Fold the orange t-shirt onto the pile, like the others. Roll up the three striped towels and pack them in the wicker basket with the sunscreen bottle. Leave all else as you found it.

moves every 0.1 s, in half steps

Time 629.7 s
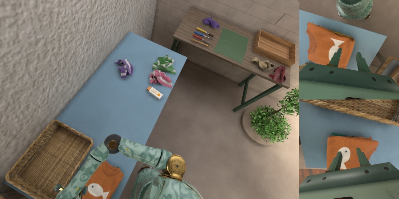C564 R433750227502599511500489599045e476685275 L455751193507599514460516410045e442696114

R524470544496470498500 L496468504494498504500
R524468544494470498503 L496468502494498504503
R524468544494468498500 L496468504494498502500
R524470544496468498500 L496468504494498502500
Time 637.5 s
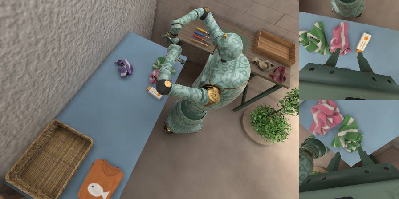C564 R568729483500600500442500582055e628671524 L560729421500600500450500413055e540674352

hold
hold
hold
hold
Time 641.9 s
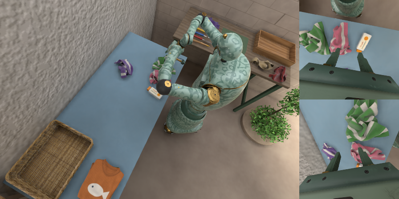C564 R568735470457590510586544475055e629685528 L560728421500600500450500413055e540674352

R514506502506500492500
hold
hold
R484522480502492506493 L506522478500494500497
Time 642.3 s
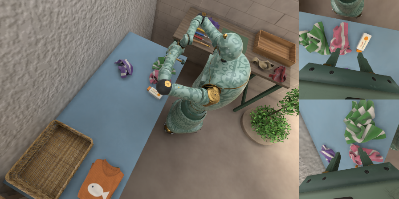C564 R569736470458590511587543476055e628685527 L560729420500600500451500413055e540674352

R466548458502484514486 L510546454500488500495
R458558448502482518500 L510556446500486500500
R460556448502482518493 L512554448500486500497
R462556452502482518500 L514552448500486500500
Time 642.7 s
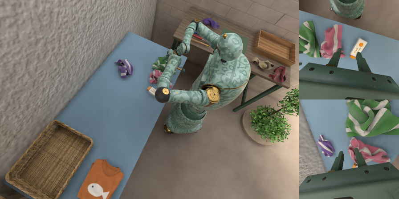C564 R560749459447584507584554489034e620696522 L563741409500600500461500408047e539680343

R462556452502482518493 L512554448500486500500
R460556450502482518500 L510554448500486500500
R464552452502484518500 L512550452500488500500e504540458
R480532470500490512500 L508530470500492500500
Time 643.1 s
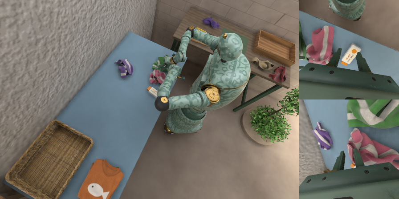C564 R552760450438578502578563499027e615710516 L565752399500600500469500405047e539688332

R494510490 L504508490500498500497
hold
hold
hold
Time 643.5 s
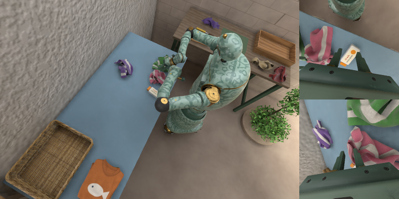C564 R551761449436577501577564500027e615711515 L565753398500600500470500405044e539689331

hold
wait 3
R494508498
R486518496
R482522494
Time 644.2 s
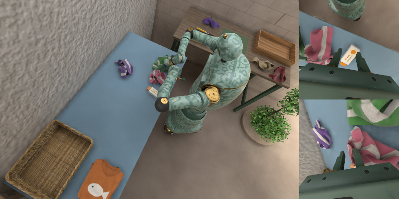C564 R550763449436577501577564500027e614713514 L565753398500600500470500405044e539689331

R482520496
R484518498
R488516498
R488514498
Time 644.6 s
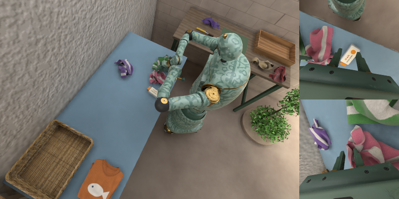C564 R546768448436577501577564500027e613715512 L565753398500600500470500405044e539689331

R488512500
R490512502
R490512500
R494508500
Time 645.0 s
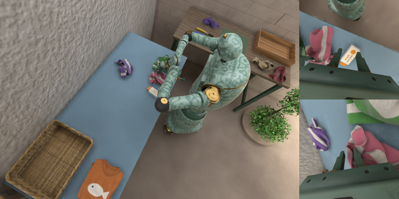C564 R543771448436577501577564500027e612717511 L565753398500600500470500405044e539689331

hold
hold
hold
R500500500500500500493
R502500500
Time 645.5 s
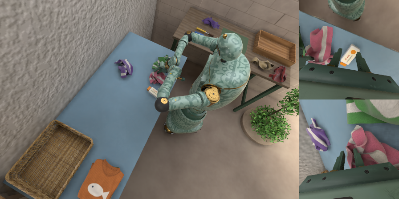C564 R543771448436577501577564500022e612717511 L565753398500600500470500405044e539689331

hold
hold
R500500498500500500493
R502500498
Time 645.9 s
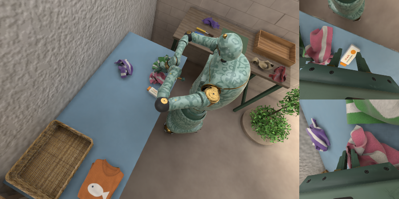C564 R543771448436577501577564500013e612717511 L565753398500600500470500405044e539689331

hold
hold
R502500500500500500494
hold
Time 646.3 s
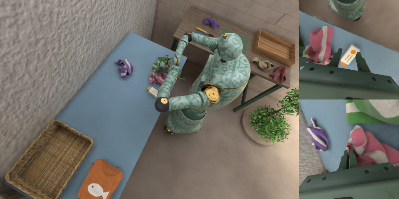C564 R543772448436577500577564500004e612717511 L565753398500600500470500405044e539689331

R502500500500500500495
hold
R502500500
hold
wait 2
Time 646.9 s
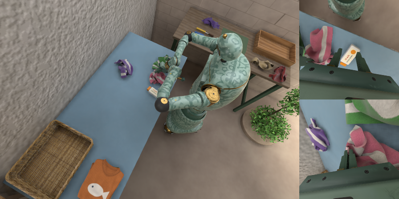C564 R544772448436577500577564500003e612717511 L565753398500600500470500405044e539689331

R502494502500502488500 L506510508
R502490504500502474500 L512518516502500500496
R500488504500502468500 L516522518504500498500
R500486502498504466500 L516522516504502498497
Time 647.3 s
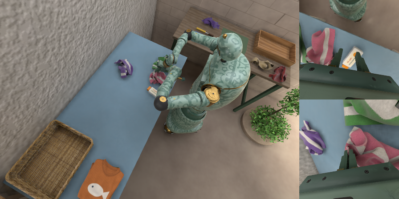C564 R544770449452587501587548498003e609712510 L568757401501600502470502405037e539692334

R502484502498504466500 L516522516
R502484504500504468500 L516520518504500498500
R502484504500504468500 L516520518504500498500
R502486502498504470500 L516522518504502498497
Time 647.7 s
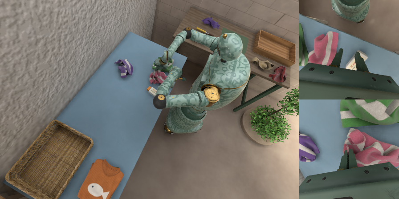C564 R544767449474597501597526495003e604705505 L571762405502600504469504405034e538696339

R502490500498502474500 L518524524
R502494500498502480500 L518524530
R502496502500504484500 L518526532504502500500
R504496502500502484500 L518524532
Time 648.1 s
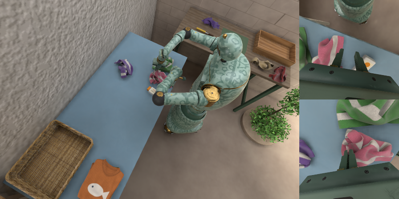C564 R544766449489599501599511493003e601702501 L575768412503600506468506406034e538701346

R502494500498502482500 L518524532
R502494500498502482500 L518526534504500500497
R502496502500502484500 L520526532
R502496500500502484500 L516522528504502500500
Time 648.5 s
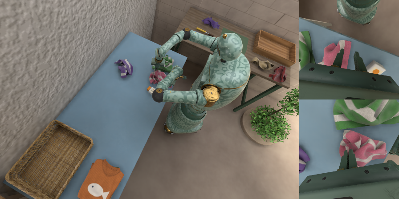C564 R545765450502600500600498492003e598701498 L579774419503600507467508406031e538706355

R502496500 L510514518
L504504506
hold
hold
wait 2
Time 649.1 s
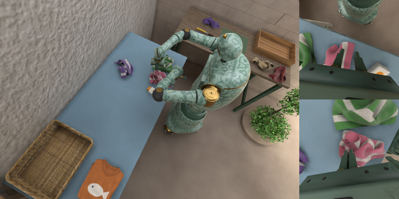C564 R545764450505600500600495491003e597700496 L579775421503600508467509406031e539708357

L502510498500498500500
L502520498e506522498
L502522498500498500500
L502522498500496500500
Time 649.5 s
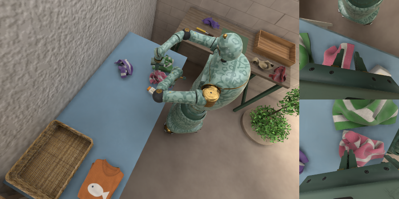C564 R545764450505600500600495491003e598700496 L579778420503600508468509406031e540711356

L502524496500496500500
L502522498
L500516498500498500500
L500510498
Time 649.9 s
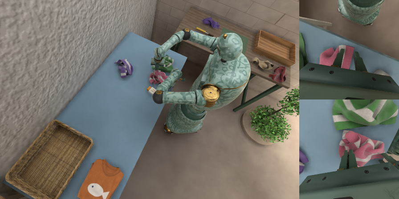C564 R545765450505600500600495491003e598700496 L580783420503600508470509405031e540714356

L502508500
L502508500
L500506500
L500506500
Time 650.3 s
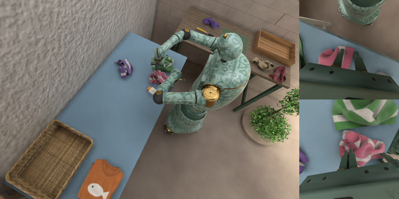C564 R545765450505600500600495491003e598700496 L580785420503600508470509405031e541716356

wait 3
L500502500
hold
hold
L502502500500500502494
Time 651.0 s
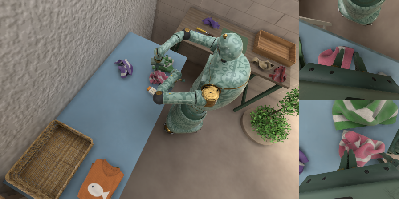C564 R545764450505600500600495491003e597700496 L579786420503600508470509405031e541716356

hold
hold
hold
L502502500500500500496
hold
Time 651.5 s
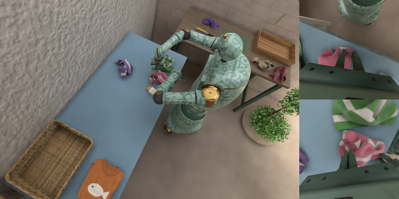C564 R545765450505600500600495491003e598700496 L580786420502600509470509405022e541716356

L502502500
L502502500498500500495
hold
L502502500
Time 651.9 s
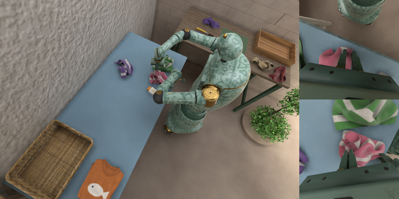C564 R545764450505600500600495491003e597700496 L580786420502600508470508405017e541716356

L502502500500500500496
L502502502
hold
hold
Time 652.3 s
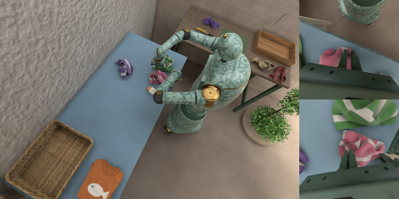C564 R545764450505600500600495491003e597700496 L580786420502600508471509405013e541716357

L502502500500500500496
hold
L502502500
L502502500500500500497
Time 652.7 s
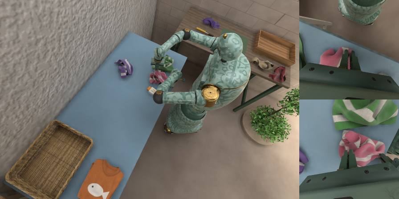C564 R545764450505600500600495491003e598700496 L580786421502600509471509405005e541716357

L502502502
hold
L502502502
hold
L502502502500500500490
